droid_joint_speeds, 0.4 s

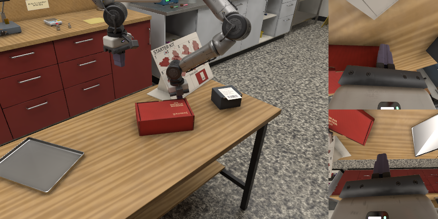R joints 113 -4 -139 106 106 -38 36, 422 15 351, 1 -2 -100, 82 -57 2, 0. L joints 45 42 -125 110 -153 64 113, 187 247 55, -3 16 -99, -22 96 17, 0. Torso joints 597. Base. Camera 1358 240 740, -84 -5 -53, -6 100 0

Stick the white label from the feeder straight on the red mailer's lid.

[0.00, 0.00, 0.00, 0.00, 0.00, 0.00, 0.00, 0.99, 0.11, 0.08, -0.03, -0.07, 0.03, -0.12, -0.52, 1.00, -0.002, 0.000, 0.000, 0.000]
